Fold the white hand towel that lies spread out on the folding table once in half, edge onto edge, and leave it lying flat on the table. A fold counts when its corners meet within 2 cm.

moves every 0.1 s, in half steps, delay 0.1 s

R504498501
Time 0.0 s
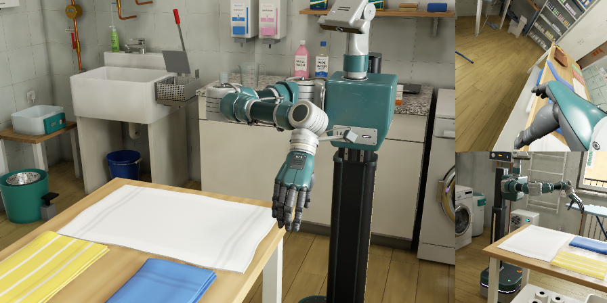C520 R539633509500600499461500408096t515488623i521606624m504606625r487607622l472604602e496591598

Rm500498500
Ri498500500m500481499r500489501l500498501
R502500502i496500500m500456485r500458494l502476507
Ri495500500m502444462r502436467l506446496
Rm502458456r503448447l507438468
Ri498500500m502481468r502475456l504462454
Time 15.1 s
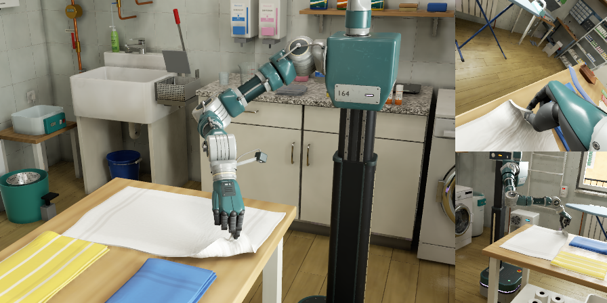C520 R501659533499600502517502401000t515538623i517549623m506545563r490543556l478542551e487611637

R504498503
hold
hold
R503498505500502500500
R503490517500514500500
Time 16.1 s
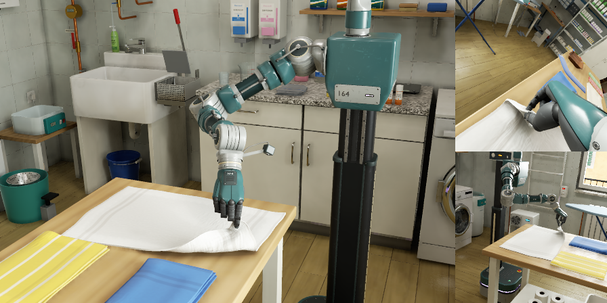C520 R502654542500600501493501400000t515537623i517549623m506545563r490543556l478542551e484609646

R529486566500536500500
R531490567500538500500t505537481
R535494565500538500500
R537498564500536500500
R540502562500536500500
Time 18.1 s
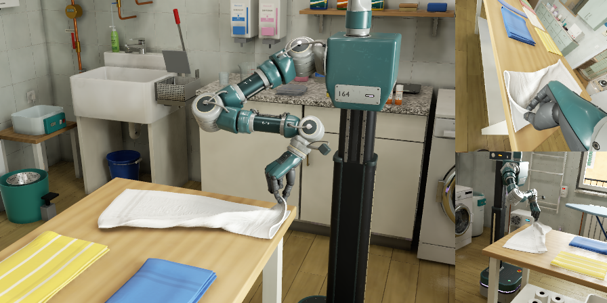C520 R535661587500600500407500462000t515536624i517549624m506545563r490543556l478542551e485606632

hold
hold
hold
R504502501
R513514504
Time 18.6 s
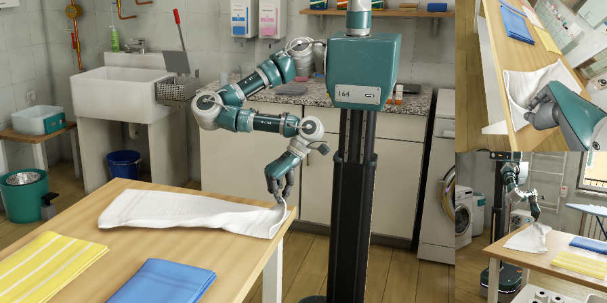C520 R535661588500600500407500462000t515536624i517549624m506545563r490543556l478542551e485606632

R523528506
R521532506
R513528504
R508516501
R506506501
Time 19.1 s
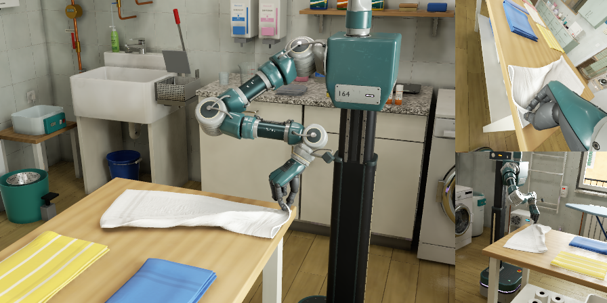C520 R539668588500600500407500462000t515536624i517549624m506545563r490543556l478542551e488610630

hold
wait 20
R506500503t505538480i507469480
R509500504t503530487i504478488m500500502r500499502l501499502
R511500504t501509496i500499498m500499507r500498506l501499503
R513498504t500502499i499507501m500500507r500499506l501498505e504500491
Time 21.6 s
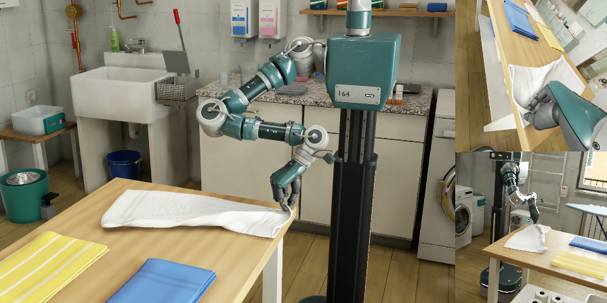C520 R540668589500600500407500462000t515535625i517550624m506544565r490542558l478541552e489611630

R515498507t500495499i498514501m500499505r500499504e504492480
R515498505t500499500i498510502m500500502r500500502e501484474
R513498504t500492501i498512501m500500502r500500502l500500502e502478468
R513494506t500496500i499504500m500500502r500500502l500500502e501472464
R513486506t500492500i500507500m500500502r500500502e501466460
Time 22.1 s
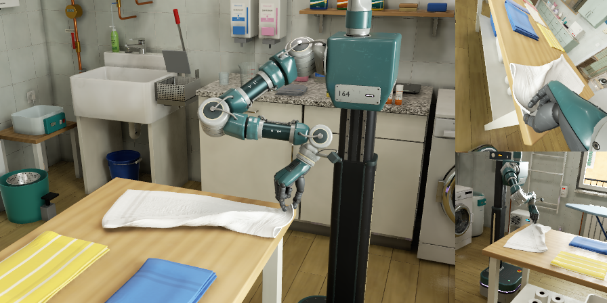C520 R543667590500600500407500462009t515530624i515565626m506544572r490541563l479540557e489607622

R509478504t500498500i500499500m500500502l500500502e501462462
R498466502t500494500i500505500r500499501e494458479
R482456499t500498500i500501500r500499501e479454502
R455452492t500493500i500507500m500500501e464442532
R433456488t500498500i500502500r500500501l501499501e453434558
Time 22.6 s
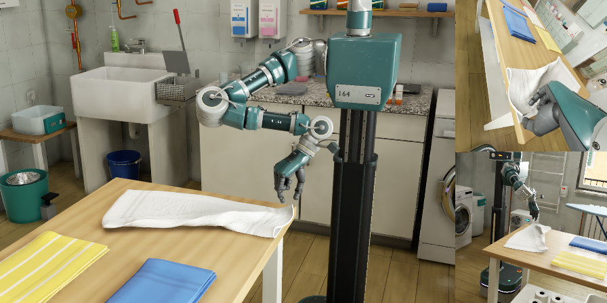C520 R539658590500600500407500462018t515524624i515569626m506544574r490540565l478540559e485596619

R417466485t501494500i500507500r500500501e451432579
R413476484t501499500i500501500
R410482482500500502500t500493500i500506500
R409486484500502502500t500492500i500507500
R407492487500512502500
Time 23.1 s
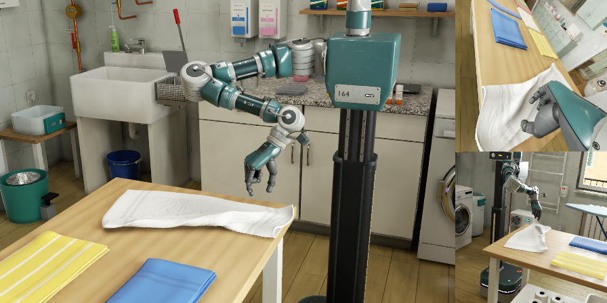C520 R518652586500600500407500462027t515518624i515576626m506544574r490540566l479539560e476583637

R404494493500522500500
R401496496500526500500e494474556
R401496496500528502500
R401496496500528502500
R401496496498528502500
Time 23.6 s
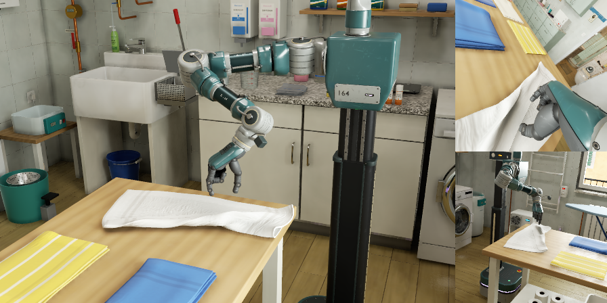C520 R489651584500600501401500485035t515512624i515581626m506544574r490540566l479539560e473576654

R401498496498528502500
R401500496500528500500
R401500496500526500500
R401500496500526502500e499492494
R403502497500528502500
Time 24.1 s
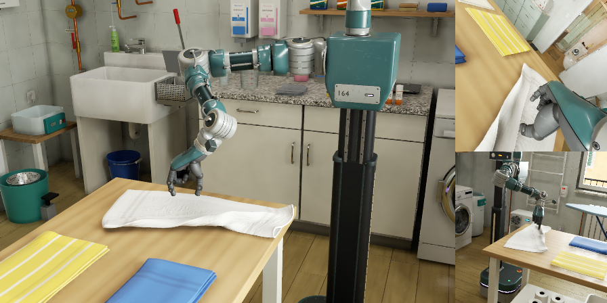C520 R464651582501600500400501507035t515512624i515581626m506544574r490540566l479539560e473575658

R401502494500528502500
R401506496500528502500
R401506496500526502500
R403508497500526502500
R403512497500528502500
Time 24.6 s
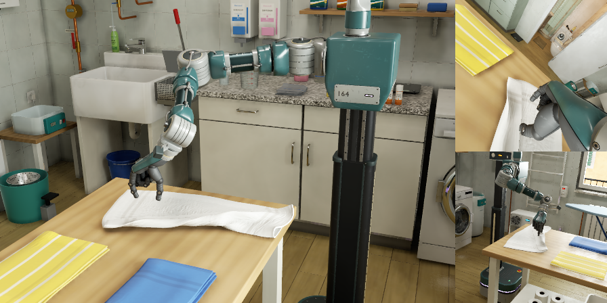C520 R434653581500600500406500534035t515512624i515581626m506544574r490540566l479539560e474576650

R403514497500528502500
R407516495500526502500e512520425
R423516498500526502500e516522422
R442510498500526502500
R472506499500516502500
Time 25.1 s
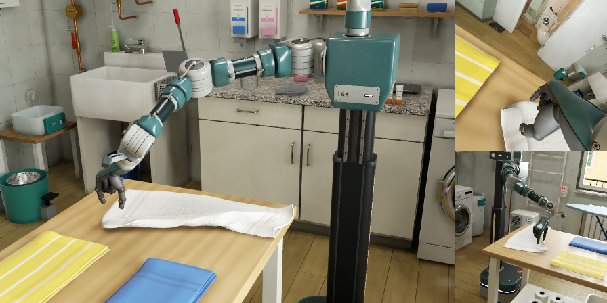C520 R413658580501600500416501554035t515512624i515581626m506544574r490540566l479539560e476580636

R494502501500506502500
hold
hold
hold
hold
R506496501
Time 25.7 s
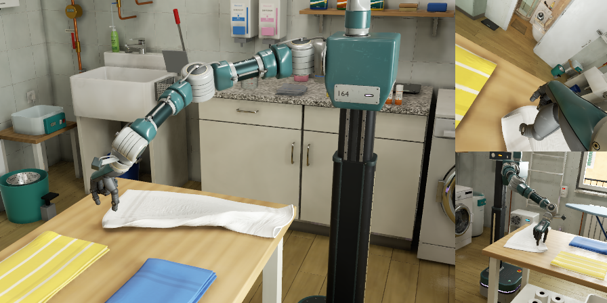C520 R410658580500600500419500559035t515512624i515581626m506544574r490540566l479539560e478582630

hold
hold
hold
R518516499
R531534497502502502500
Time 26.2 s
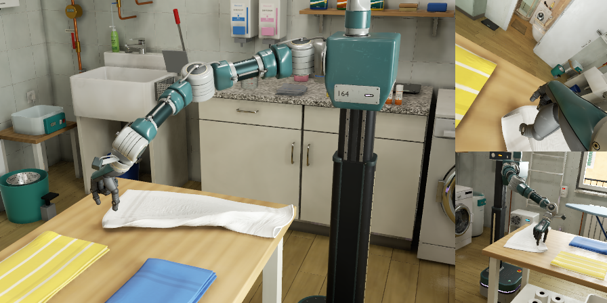C520 R412659580500600500419500559035t515512624i515581626m506544574r490540566l479539560e478583630

R531546497
R523546498
R512542500
R506532501
R504518503
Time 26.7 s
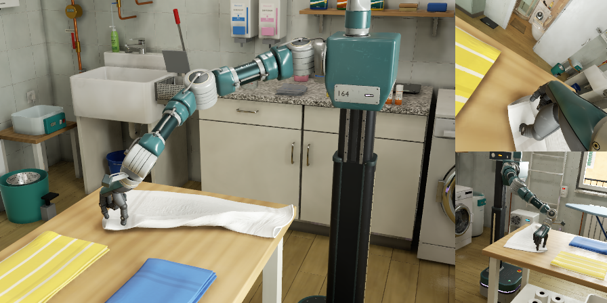C520 R416670579499600500420499559036t515512624i515581626m506544574r490540566l479539560e480588628

Rt500501500
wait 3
Rt500502501
hold
R506508501i500499500
R508508499t501515498i501486498m500500498r500500498l500500498
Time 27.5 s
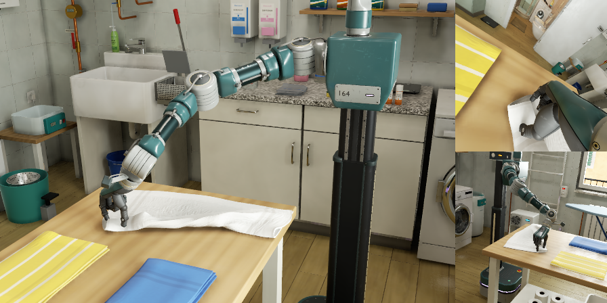C520 R416671579500600500420500559035t515512624i515581626m506544574r490540566l479539560e480589627

R511508498t502528494i503472494m500500497r500500497l500500497
R511508498t504541488i505461487m500500497
R508506501t504538487i504469487m500500497r500500497l501501497
R508502499t502521493i501485494m500500497r500500497
R508500499t500517494i498487495m500500497l501501498
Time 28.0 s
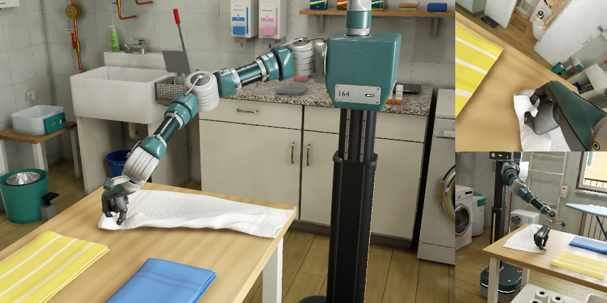C520 R418671577500600500420500559000t517537620i520554620m506544570r490540562l479539556e480589627

R511502498t501515495i499488496m500500497r500500497l500500498
R513502498t501520492i500481492m500500497l500500498
R515502497t503518493i503483493m500500497r500501497l500500498
R515502495t503523490i503478490m500500497r500501497l500501498
R516504493t502522491i502479491m500500497
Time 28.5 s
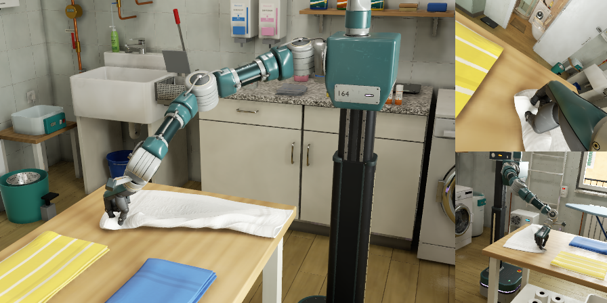C520 R419671577499600500420499560000t516539621i519555622m506544566r490541559l479540553e480589627

R514504492t503526487i503474487m500501498r500501498l500501499
R516504493t504529486i504472485l500501499
R516504493t504530485r499501499
R516504493r499501499
R513504494i506471484
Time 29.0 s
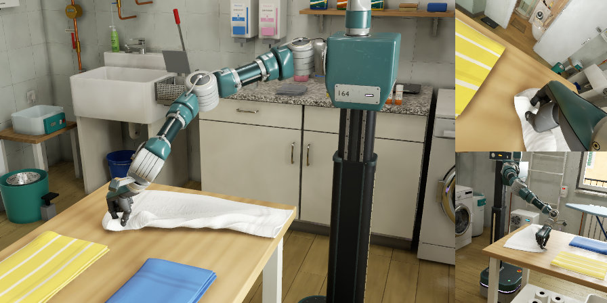C520 R421671575499600501420499560000t515539622i517555623m507545563r490542556l478542551e480589626

R511504496i506470484e502498488
Rt505530484r500501500
R509504497t505531484
Ri506470483
hold
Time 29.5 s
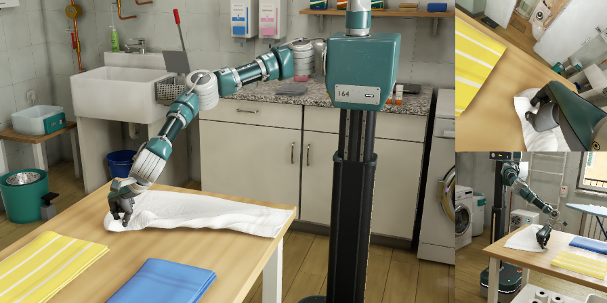C520 R422671574499600501420499560000t515539622i517554623m507545563r490543556l478542551e480588626

R512492500t505532483
R520474502
R525456507i506469482
R530446514t505533483
R526458513
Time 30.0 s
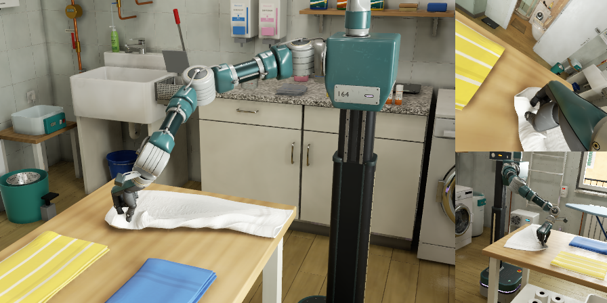C520 R427664575499600500419499559000t515538623i517554624m507545563r490543556l478542551e477583632

R515480507
R504494501t505534482
Ri506468481
hold
hold
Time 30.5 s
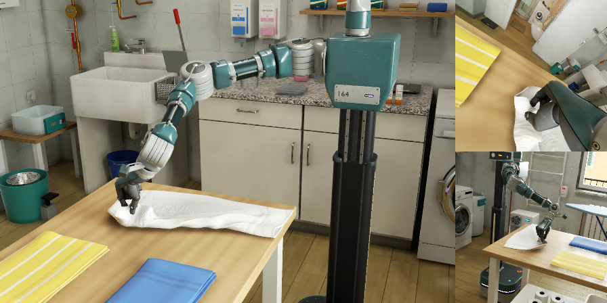C520 R428661576499600501420499559000t515538623i517554624m507545563r490543556l478542551e477582633

R504498503
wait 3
R503482519
R503462539500502500500
R501446561
R501442575
R501446586
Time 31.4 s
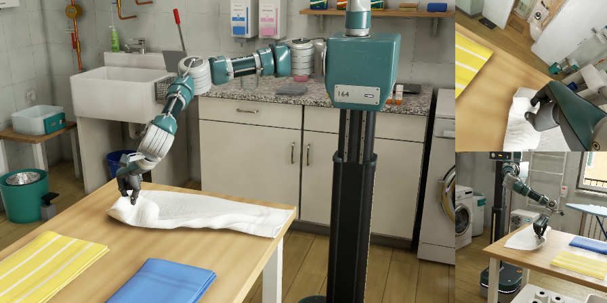C520 R428655583499600501420499560000t515538623i517554624m507545563r490543556l478542551e475578642

R500452587
R500458591500502498500
R501464594
R501470596
R503474598500502500500
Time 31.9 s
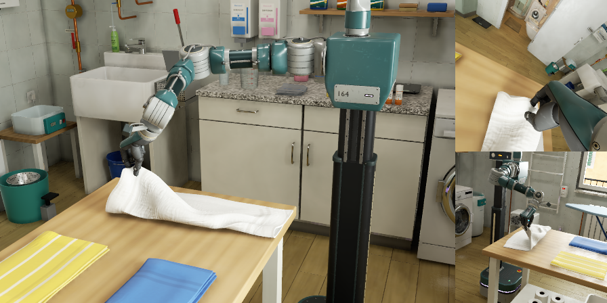C520 R427643606500600500420499561000t515538623i517554624m507545563r490543556l478542551e474573667

R504482598
R505488596
R507494583
R509500563500502500500
R502510525500508500500
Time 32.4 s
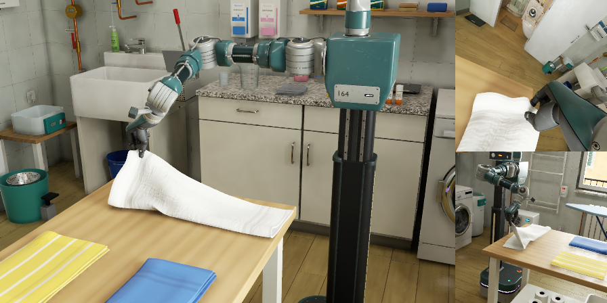C520 R428639633499600500421500561000t515538623i517554624m507545563r490543556l478542551e482569692

R491522492500516500500
R483538469500518500500
R482550466502520500500
R487556473502520500500
R491558482500518500500i506468481
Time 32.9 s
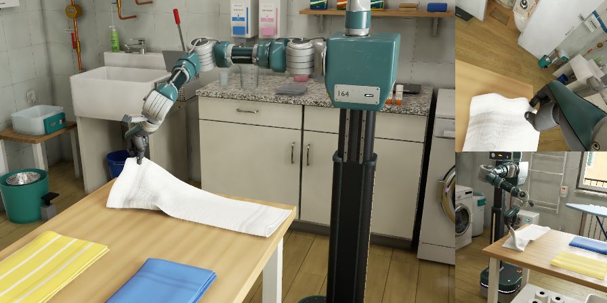C520 R425647630500600500430499571000t515538623i517554624m507545563r490543556l478542551e478571683

R497554493500518500500e486512453
R500546500500518502500t505535482e491504462
R502524500498512502500e494504475
hold
R504498503i507467480
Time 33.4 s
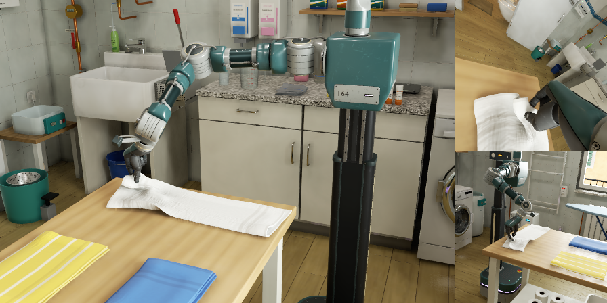C520 R423660627500600500441500581000t515538623i517554624m507545563r490543556l478542551e475573672

hold
Rt506535481
hold
R502494500
R502476498
R503454496
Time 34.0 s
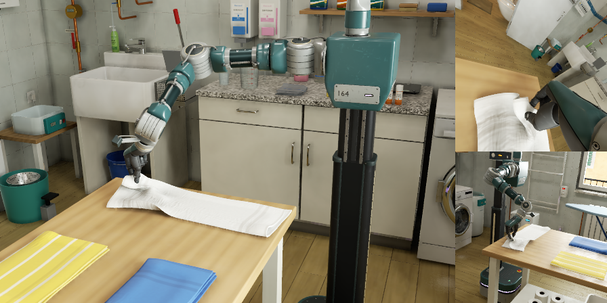C520 R423659627500600500442500581000t514538623i516554624m507545563r490543556l478542551e475573672

R503432492
R501418486
R497414481
R494418475
R493432472
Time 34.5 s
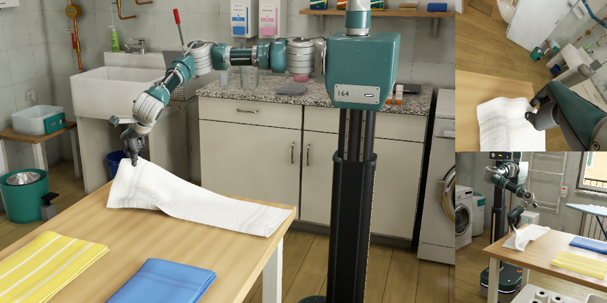C520 R422640624500600500442500581000t514538623i516554624m507545563r490543556l478542551e476571674

R494448475
R499472486
Rt506536481
R502498500
hold
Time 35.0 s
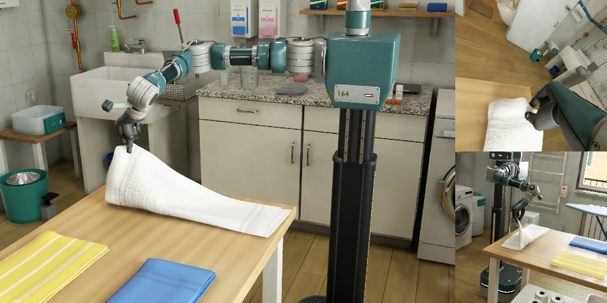C520 R421631619500600500442500581000t514538623i516554624m507545563r490543556l478542551e475570672

R504498501
hold
hold
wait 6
R502498498
R496494487
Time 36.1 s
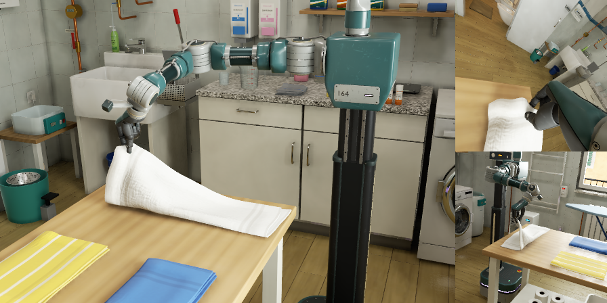C520 R421631619500600500442500581000t514539624i516554624m507545563r490543556l478542551e475570672

R489494472
R484502463
R486516465
R490530478
R495540493e496506475
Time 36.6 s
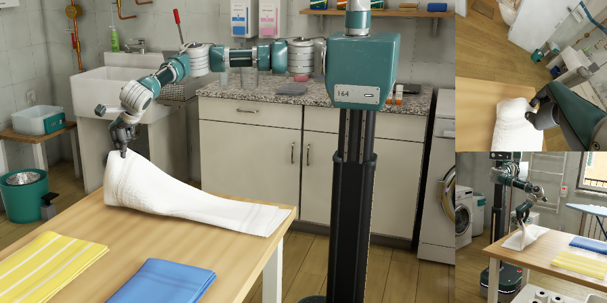C520 R417634611500600500442500581000t514539624i516554624m507545563r490543556l478542551e474571662

R500540502e499504486
R503532505
R503520505
hold
hold
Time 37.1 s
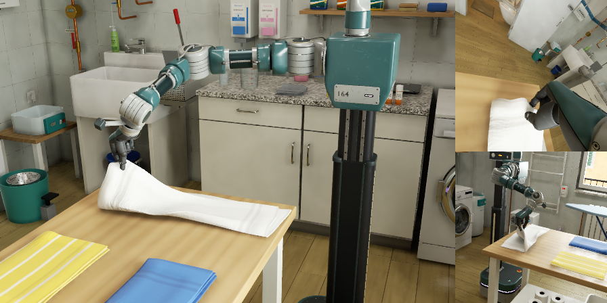C520 R416642612500600500442500581000t514539624i516554624m507545563r490543556l478542551e473572661

hold
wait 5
R507500519
R507504540
R508512556
R507520562
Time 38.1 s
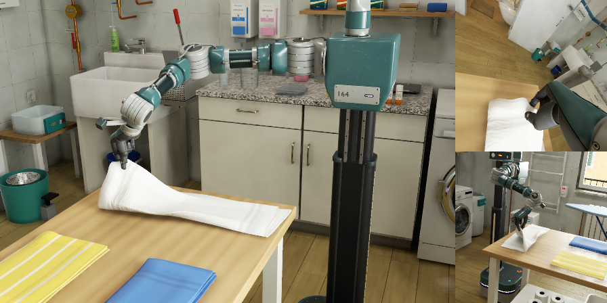C520 R417643617500600500442500581000t514539624i516554624m507545563r490543556l478542551e474572667

R505528562
R504536556
R506544548
R509548540
R511546528
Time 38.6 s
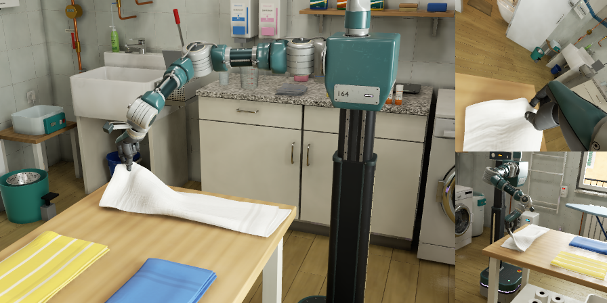C520 R417652631500600500442500581000t514539624i516554624m507545563r490543556l478542551e476573676

R513540517
R509524506
hold
R504498501
hold
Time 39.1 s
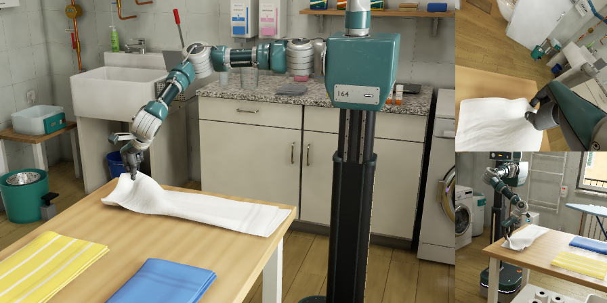C520 R419660634500600500442500581000t514539624i516554624m507545563r490543556l478542551e476574675

hold
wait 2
R501500486
R499506473
R501514472
R506520481
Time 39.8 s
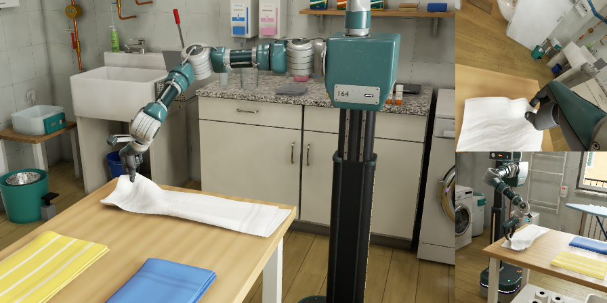C520 R419661630500600500442500581000t514539624i516554624m507545563r490543556l478542551e475574673

R510516500
R514510513
R514502521
R513500521
R508498514
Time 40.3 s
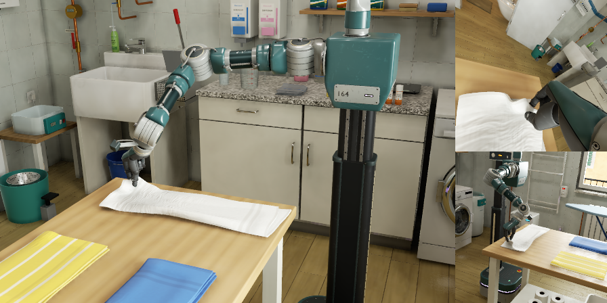C520 R421664631500600500442500581000t514539624i516554624m507545563r490543556l478542551e475575672

hold
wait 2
R504498501
hold
R502498502t505533483i506469482
R499498506t503519492i503482492m500499505r500498504l501498502
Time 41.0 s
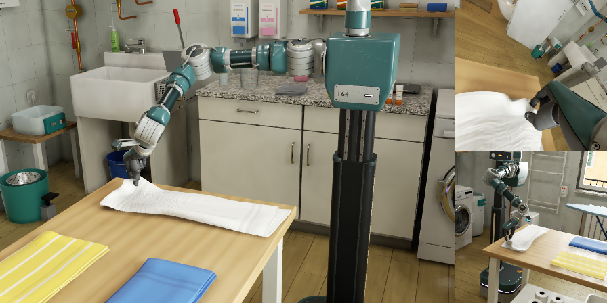C520 R421664632500600500442500581000t514539624i516554624m507545563r490543556l478542551e476575673

R498498510t501500499i500501499m500499509r500497508l500499504
R496498511t500491501i497510501m500500508r500498506l500498505
R496498511t498493501i494508501m500500506l500499504
R496498511t499487501i495513501m500500504r500500502l500500502
R496496511t500495500i499505500m500500502r500500502l501500502
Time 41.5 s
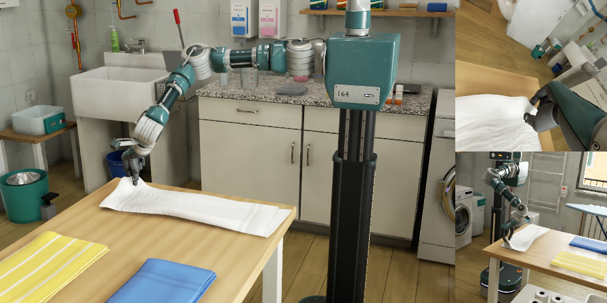C520 R420664635500600500442500581006t515532624i516562626m507544573r490540563l478539556e476575674

R496494511t500492500i500508500m500500501r500500502
R496488509t500499500i500501500r500500502l500500502
R496482509t500494500i500506500l500500502
R499482506t500492500i500508500
hold
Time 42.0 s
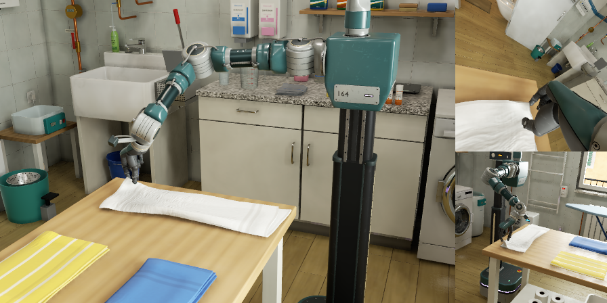C520 R418662637500600500442500581019t515523624i515571626m507544574r490540566l478539559e476574677

hold
hold
hold
hold
R502494502e497494495
R502482502e499482494
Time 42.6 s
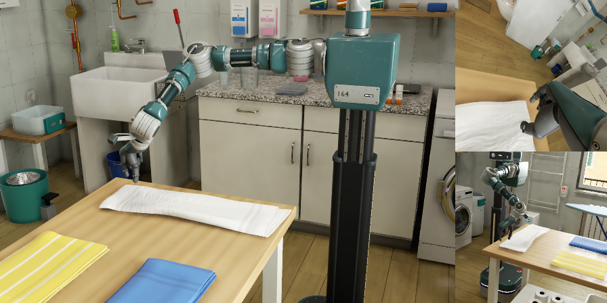C520 R418661637500600500442500581029t515517624i515577626m507544574r490540566l478539559e476574677

R502464500e499466496
R506452501e498456498
R504444501e500454500
R504444501e500456500
R502452502e498458498
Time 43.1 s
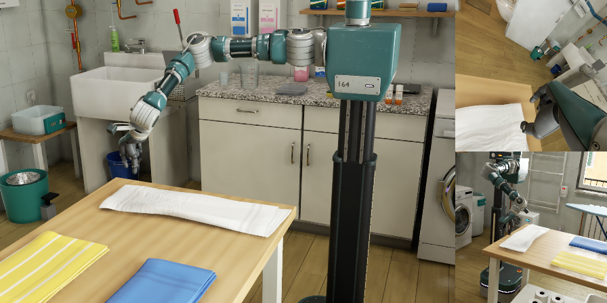C520 R418652637500600500442500581029t515517624i515577626m507544574r490540566l478539559e476565677

R502458502e499460496
R502458500e499462496
R504464499e497462493
R504480501e498472489
hold
